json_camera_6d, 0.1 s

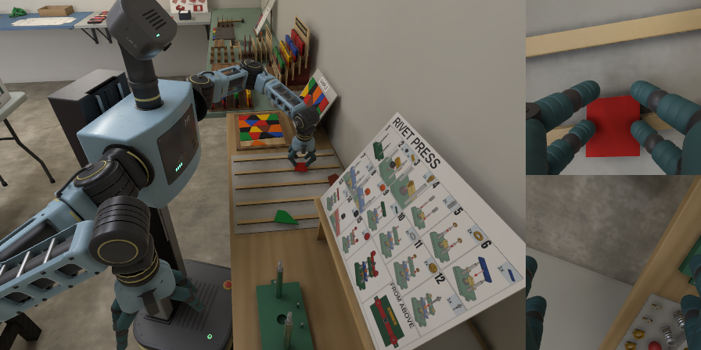R -180 242 524, 0 78 63, 87 -31 39, 112, tips 19 -66 131, 19 66 131, -19 66 131, -19 -66 131. L 152 -60 1206, 1 61 80, 100 4 -5, 22, tips 19 20 130, 19 -18 130, -19 -23 131, -19 23 131. Base. Camera 747, 0 -78 -63
{"right": {"position": [-0.180, 0.242, 0.524], "rotation": [-0.496, -0.549, 0.672, 0.868, -0.312, 0.386], "gripper": 0.112, "thumb": [0.019, -0.066, 0.131], "index": [0.019, 0.066, 0.131], "middle": [-0.019, 0.066, 0.131], "ring": [-0.019, -0.066, 0.131]}, "left": {"position": [0.152, -0.060, 1.206], "rotation": [0.056, -0.795, 0.604, 0.998, 0.035, -0.046], "gripper": 0.022, "thumb": [0.019, 0.020, 0.130], "index": [0.019, -0.018, 0.130], "middle": [-0.019, -0.023, 0.131], "ring": [-0.019, 0.023, 0.131]}, "base": [0.000, 0.000, 0.000]}

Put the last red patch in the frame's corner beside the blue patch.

{"right": {"position": [-0.180, 0.242, 0.524], "rotation": [-0.496, -0.550, 0.672, 0.868, -0.312, 0.386], "gripper": 0.112, "thumb": [0.019, -0.066, 0.131], "index": [0.019, 0.066, 0.131], "middle": [-0.019, 0.066, 0.131], "ring": [-0.019, -0.066, 0.131]}, "left": {"position": [0.147, -0.080, 1.208], "rotation": [0.048, -0.795, 0.605, 0.999, 0.031, -0.038], "gripper": 0.021, "thumb": [0.019, 0.020, 0.130], "index": [0.019, -0.017, 0.130], "middle": [-0.019, -0.018, 0.130], "ring": [-0.019, 0.018, 0.130]}, "base": [0.000, 0.000, 0.000]}
